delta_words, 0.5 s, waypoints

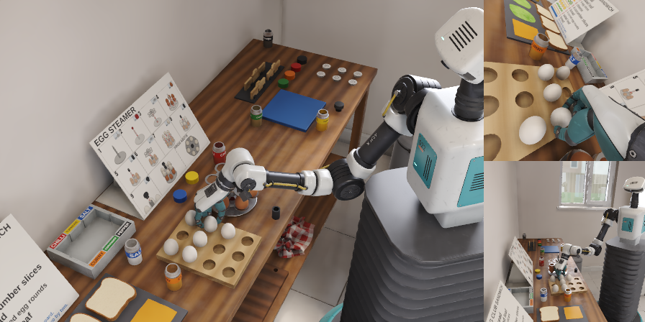R -111 1223 1086, 0 100 0, -95 0 -32, 21, tips 15 22 124, 16 72 125, 7 44 66, -10 41 58, -21 40 53. Base. Camera 1268, -1 67 74, 100 1 0

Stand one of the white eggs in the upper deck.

R right 1 up 99 away 29 ccw 2 close 14t501514497i502485497m500501496r500500499l500501499 B500500500
